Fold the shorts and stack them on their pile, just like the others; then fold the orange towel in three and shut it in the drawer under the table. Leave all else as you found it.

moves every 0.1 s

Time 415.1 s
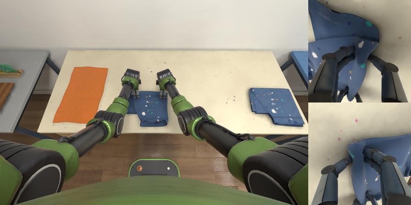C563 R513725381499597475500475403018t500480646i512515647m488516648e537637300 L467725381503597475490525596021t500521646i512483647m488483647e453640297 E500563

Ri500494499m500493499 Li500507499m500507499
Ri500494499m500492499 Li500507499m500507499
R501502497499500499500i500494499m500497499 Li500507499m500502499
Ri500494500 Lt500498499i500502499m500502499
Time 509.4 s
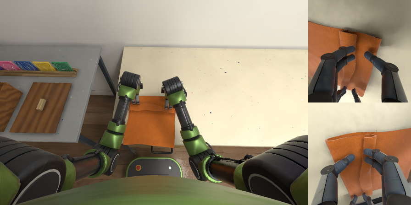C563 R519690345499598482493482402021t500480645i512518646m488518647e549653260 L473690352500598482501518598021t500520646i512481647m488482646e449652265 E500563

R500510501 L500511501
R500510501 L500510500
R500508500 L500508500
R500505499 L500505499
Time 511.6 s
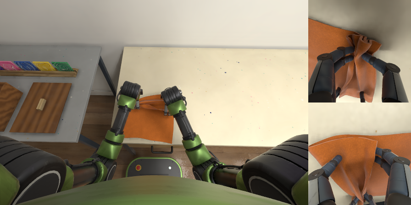C563 R518694342499600492493492401073t500450645i512540647m488540646e552654251 L472695348500600491500509600017t500513639i512481643m488479644e446654255 E500563

R500502494500500500500t500536493i500473494m500473494 L500500496502500500500t500503504i500501502m500501502
R500502495t500529494i500478495m500478495 L500500496
R500501496t500516496i500485497m500485497 Lt500502502i500499501
Rt500502501i500494501m500494501 L500501497t500502502m500500501
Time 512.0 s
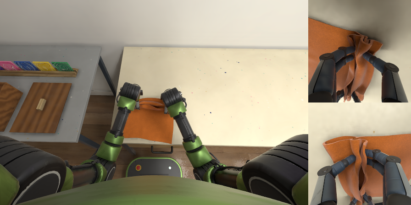C563 R518695340499600492493492401015t500483640i512515642m488515642e553654250 L473694348500600493500507600019t500517643i512481645m488479646e446654254 E500563

R500499498t500497503i500498503m500498503 Lt500502502i500499501
Rt500496504i500500503m500500503 Li500499501
Rt500496503i500501502m500501502
Ri500500501m500500501
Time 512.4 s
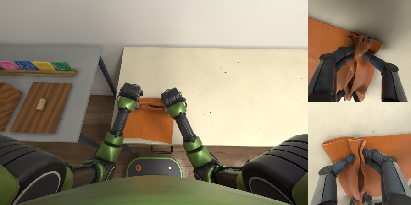C563 R518695340499600492493492401018t500479644i512514645m488514645e553654250 L473694347500600493500507600022t500518645i512480646m488479646e446654254 E500563

Rm500500501
hold
Rt500498501i500500501 Lt500501501
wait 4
R500499500 L500501499
R500498500t500496501i500505500m500505501 L500500499t500505501i500496501m500497501
R500497499t500489501i500515501m500515501 L500499499t500513501i500489501m500490501
R500497499t500485501i500521500m500522501 L500498499t500519500i500483500m500485500
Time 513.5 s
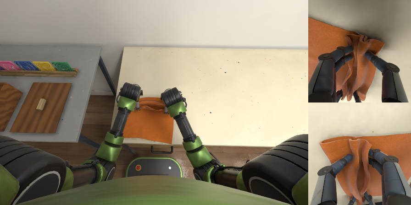C563 R518694340499600492493492401033t500472645i512522647m488522647e553654250 L473694347500600493500507600034t500525646i512475647m488474647e446654254 E500563

Rt500486500i500519500m500519500 Lt500518500i500484500m500485499
Rt500489500 Lt500514499i500487499m500491499
Rt500492500 Lt500510500i500494500
Rt500495500 Li500499500
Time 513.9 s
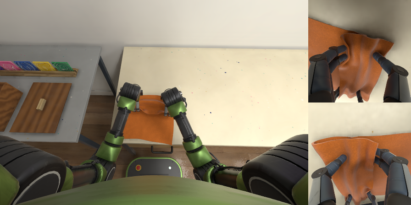C563 R518693340499600492493492401061t500459646i512537647m488537647e553654250 L473694347500600493500507600063t500542645i512461646m488462646e446654254 E500563

Lt500503500
Ri500499500m500499500 Lt500496500i500503500m500503500
Rt500505500i500496500m500496500 Lt500488498i500507499m500508499
Rt500510499i500493499m500493499 Lt500481497i500512498m500513498
Rt500513498i500491498m500491498 Lt500483497i500512498m500512498
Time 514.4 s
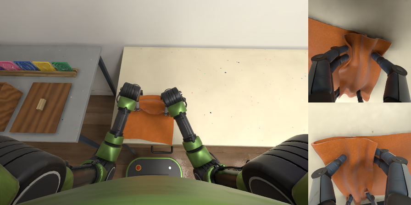C563 R518694340499600492493492401056t500461645i512534647m488534647e553654250 L473694347500600493500507600048t500533644i512467646m488469646e446654253 E500563

Rt500510499i500493499m500493499 Lt500490499i500508499m500508499
Ri500495500m500495500 Li500505500m500505500
Lt500500502m500503501
Ri500498501m500498501 Lt500501502i500501501m500501501
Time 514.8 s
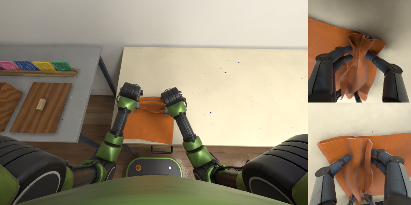C563 R518694340499600492493492401039t500471644i512527646m488527646e553654250 L473694347500600493500507600031t500524644i512475645m488477645e446654253 E500563

Ri500498500
Rt500500501
Ri500499500m500499500
Lt500501501
Rt500499500i500501500m500501500 Lt500502501i500500501m500500501
Rt500491501i500509501m500509501 Lt500510502i500491502m500491502
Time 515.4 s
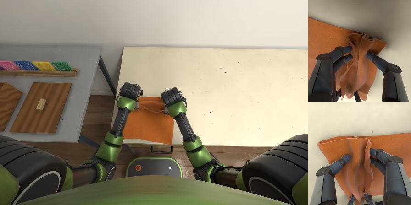C563 R518694340499600492493492401038t500471645i512526646m488526646e553654250 L473694347500600493500507600033t500526645i512475646m488476646e446654254 E500563

Rt500480501i500521501m500521501 Lt500522501i500478502m500477502
Rt500476500i500526500m500526500 Lt500528500i500473500m500471500
Rt500479499i500521499m500521499 Lt500524498i500479499
Rt500485498i500512499 Lt500518497
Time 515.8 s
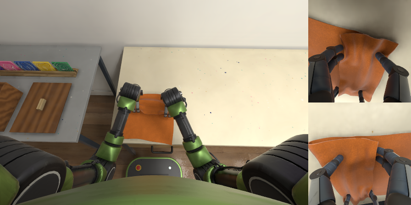C563 R518693340499600492493492401084t500448646i512549647m488549647e553654250 L473694347500600493500507600083t500551646i512451648m488451648e446654254 E500563

Rt500490499 Lt500512498i500495499
Rt500494499
L500499499
Rt500499500 Lt500501500
Rt500501500 Lt500498500
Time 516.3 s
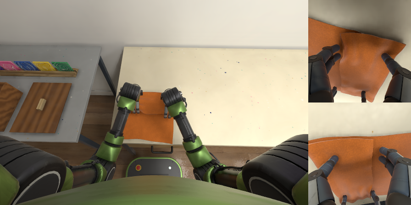C563 R518694340499600492493492401098t500439645i512554646m488554646e553654250 L473694347500600493500507600099t500562644i512446647m488446647e446654253 E500563

Rt500502500 L500499499t500496501
Rt500503500 Lt500495501
Rt500504501 Lt500495501
Rt500504501 Lt500496501
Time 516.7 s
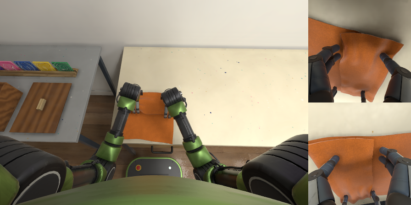C563 R518694340499600492493492401095t500442645i512554646m488554646e553654250 L473693347500600493500507600095t500558645i512446647m488446647e446654253 E500563

Lt500496501
Rt500503500
Lt500497500
Rt500502500
hold
hold
Rt500501501 Lt500501500
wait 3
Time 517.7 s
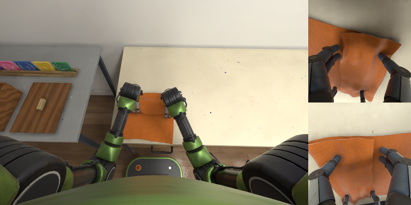C563 R518693340499600492493492401092t500445646i512554646m488554646e553654250 L473693347500600493500507600091t500554646i512446647m488446647e446654253 E500563

R500498498505500499500 L500498499505500500500t500501500
R500497498510500499500 L500497498510500500500
R500497496515500499500 L500497496515500500500
R500498495517500499500t500499499 L500498494517500500500
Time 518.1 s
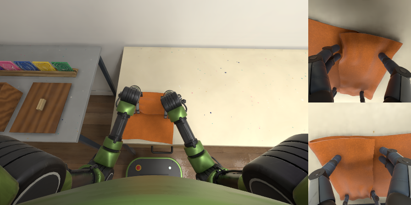C563 R518693340500600501493501400091t500446646i512554646m488554646e555654245 L473693347500600502500498600092t500555646i512446647m488446647e444654248 E500563

R500500494517500499500 L500499494517500500500
R500500495516499499500 L500501495515500500500
R500501496512499499500 L500501496511500500500
R500500497 L500501496507500500500
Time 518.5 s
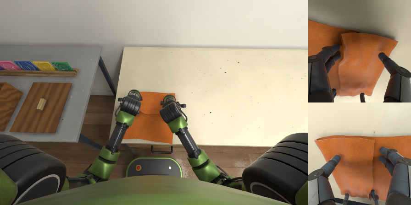C563 R518693339501598521493521402093t500445645i512554646m488554646e560654238 L473693346500598520500480598092t500555646i512446647m488446647e440654240 E500563

R500501496 L500501495504500500500
R500502496 L500502493
R500502494501500500500 L499502490
R500502493 L499502487m500498500
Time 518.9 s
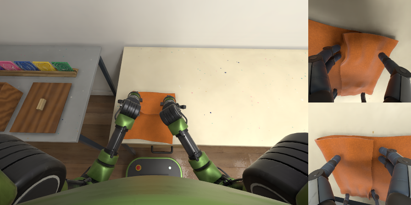C563 R518693338501598522494522403091t500445645i512553646m488553646e561653236 L473693344500597522500478597090t500555646i512448646m488448647e439654236 E500563

R500502491 L499502484i500498500
R500502490i500502500 L499502483i500497500m500497500
R500502490 L499502483m500496500
R501502491i500503500m500503500 L499502483
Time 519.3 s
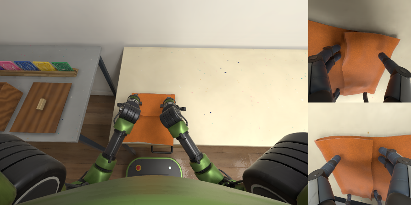C563 R518693335501598522494522403091t500445645i512553646m488553646e563653234 L472693339500597522500478597091t500555646i512447647m488447647e437653232 E500563

R501502492 L500502485i500496500
R501502493i500504500 L500502487m500496500
R500502494 L500502490
R500502495m500504500 L499502492
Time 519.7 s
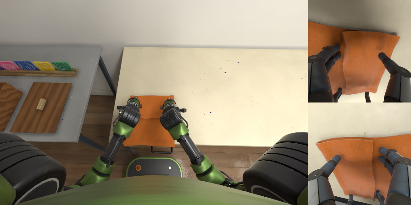C563 R518693333501597522494522403091t500445645i512553647m488553646e564653233 L472692335500597522500478597092t500555646i512446647m488446647e434652229 E500563

Ri500504500 L499502494i500497500m500496499
hold
L500502498
hold
hold
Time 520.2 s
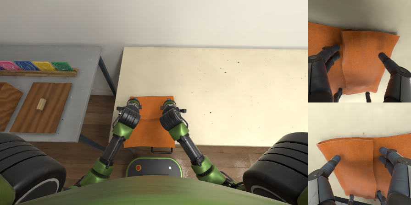C563 R518693333501598522494522403092t500445645i512554647m488554647e564653233 L472692334500597522500478597093t500555646i512446647m488445646e434652228 E500563

R501494499t500509500i500493500m500492500 L500494499t500492500i500507500m500509500
R501487499t500513500i500489500m500488500 L500487499t500488500i500512500m500513501
R500481499502500500500t500513500i500488500m500488500 L500480499502500500500t500488500m500513501
R500479499504500500500t500513500i500488500m500488500 L499478498504499500500t500489500i500512500m500513500
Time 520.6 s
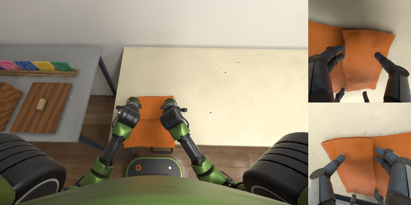C563 R518688333501597523494523403070t500457645i512544647m488543647e564653232 L472688334500597523500477597071t500544646i512456647m488456647e434652228 E500563

R499479497509500499500t500512500i500488500m500488500 L498479496509498500500t500488500i500512500m500512500
R499480496513500499500t500507500i500488500m500488500 L497481495513497500500t500489500i500512500m500512500
R498484494516499499500t500505500i500495500m500495500 L497485493516497500500t500496500i500503500m500503500
R498489494516499499500t500503500i500495500m500495500 L497490493516497500500t500486497i500511498m500511498
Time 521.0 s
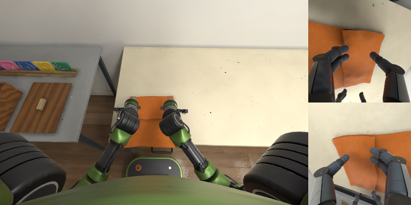C563 R518682332502593537494537407050t500466645i512533647m488533647e568651230 L471682333499593537497463593050t500534646i512466647m488467647e430650224 E500563

R498494495513499499500t500507499i500496499m500496499 L498494494513498500500t500496499i500503499m500503499
R499497497509499499500t500502500i500497500m500498500 L498497495509499500500t500487497i500511498m500511498
R500499498505499500500t500507499i500495499m500495499 L498499497505499501500t500504501i500499501m500498501
R500500499t500498500i500500501m500500501
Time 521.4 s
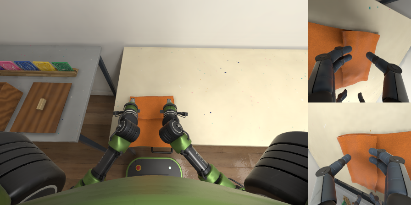C563 R517681331502589546496546412040t500472645i512529646m488529646e573650227 L471681332498588547496453588036t500526644i512473646m488473646e425648220 E500563

R500500499501500500500i500501500
Rt500497501
Ri500501500m500501500
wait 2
R500500500
L500500500
R500501500 L500501500
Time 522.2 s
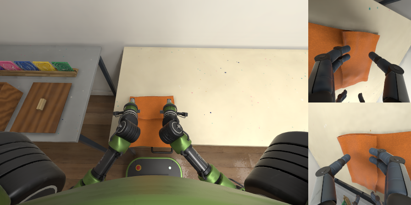C563 R517681331503588547496547412044t500469646i512530647m488530647e573650227 L471681332497588547496453588043t500531645i512470647m488470647e424648220 E500563

hold
L500500500
hold
hold
B496500500
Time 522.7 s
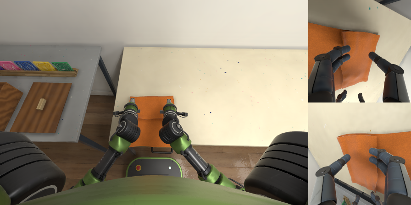C563 R517681331503588547496547412044t500469646i512530647m488530647e573650227 L471681332497588547496453588043t500531645i512470647m488470647e424648220 E500563

B486500500
B472501500
B458501500
B447501500
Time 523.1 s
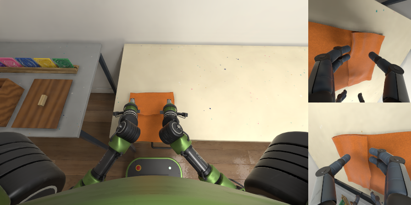C563 R517682330502589546496546411044t500469646i512530647m488530647e574650224 L470681331497589546496454589044t500531645i512470647m488470647e424648217 E500563

R500498496 B440501501
B439501501
B443501500
B450501500
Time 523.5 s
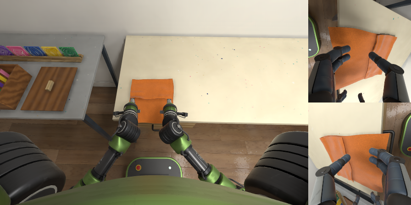C563 R518681332503588547496547412044t500469646i512530647m488530647e573650228 L471681333497588547496453588044t500531645i512470647m488470647e425648221 E500563

B460501500
B474500500
B489500500
hold
